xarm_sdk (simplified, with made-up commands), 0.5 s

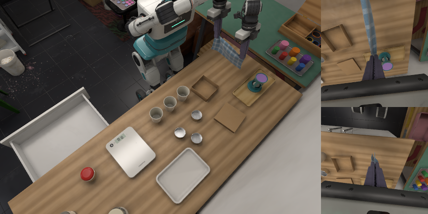R 360 112 1096, 26 1 -97, -2 100 0, 2. L 551 115 1096, 26 0 -97, -2 100 0, 2. Base. Camera 853 -682 1932, -35 28 -90, 61 80 1
right.set_servo_cartesian([359.9, 112.2, 1095.5, 179.9, 15.0, -179.0])
right.set_gripper_position(16)
left.set_servo_cartesian([551.0, 115.1, 1096.1, -179.9, 15.1, -179.1])
left.set_gripper_position(16)
base.move(0.0, 0.0, 0.0)

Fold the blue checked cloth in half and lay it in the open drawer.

right.set_servo_cartesian([360.0, 111.5, 1095.6, 179.8, 15.1, -179.1])
right.set_gripper_position(7)
left.set_servo_cartesian([551.4, 113.4, 1096.1, -180.2, 15.1, -179.3])
left.set_gripper_position(0)
base.move(-17.6, 2.3, -12.1)
